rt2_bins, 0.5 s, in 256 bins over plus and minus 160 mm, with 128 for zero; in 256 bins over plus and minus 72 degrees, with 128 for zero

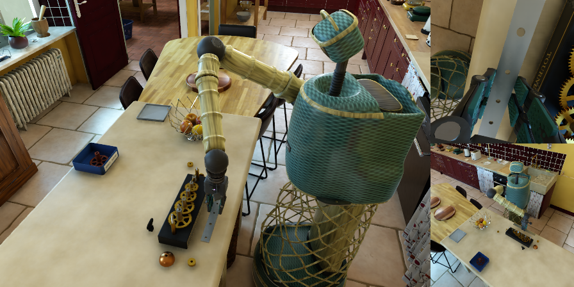R 541 227 76, 1 1 -100, 94 -33 0, 32. Base. Camera 615 1070 1037, -7 -79 -61, -100 9 0

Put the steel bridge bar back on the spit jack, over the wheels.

0 185 108 200 128 128 128 255 128 128 128
